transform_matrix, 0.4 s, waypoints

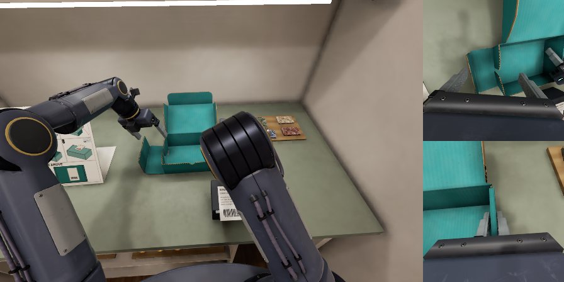R 604 -72 896, 69 1 -73, 1 -100 -1, 14. L 594 192 989, 13 -28 -95, -22 -94 25, 108. Base. Head -4 46. Camera 51 -4 1505, 69 -5 -72, -7 -100 0
right matrix: 0.727 0.008 0.686 0.604 0.002 -1.000 0.010 -0.072 0.686 -0.006 -0.727 0.896; gripper: 0.014
left matrix: 0.967 -0.222 0.125 0.594 -0.179 -0.942 -0.284 0.192 0.181 0.252 -0.951 0.989; gripper: 0.108
base: 0.000 0.000 0.000
head: -0.068 0.803

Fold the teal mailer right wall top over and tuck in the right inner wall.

right matrix: 0.710 0.001 0.704 0.607 0.000 -1.000 0.002 -0.073 0.704 -0.002 -0.710 0.885
left matrix: 0.991 0.003 0.134 0.602 0.048 -0.940 -0.338 0.198 0.125 0.341 -0.932 0.929
